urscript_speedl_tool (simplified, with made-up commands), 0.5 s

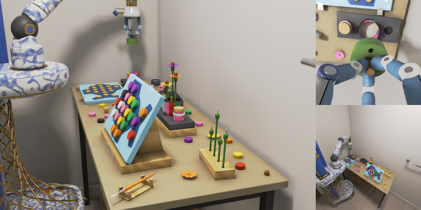R -140 240 2015, -1 100 1, 15 -1 99, 6, tips 0 -9 146, 11 6 146, -10 6 146. Base. Camera 535, 0 30 95, 100 1 0

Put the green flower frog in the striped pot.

speedl(in_tool([0.002, 0.002, 0.215, 0.00, 0.00, 0.00]), a=5)
rq_move(255)
set_thumb([0.000, 0.000, 0.000])
set_index([0.000, 0.000, 0.000])
set_middle([0.000, 0.000, 0.000])
set_base([0.000, 0.000, 0.000])
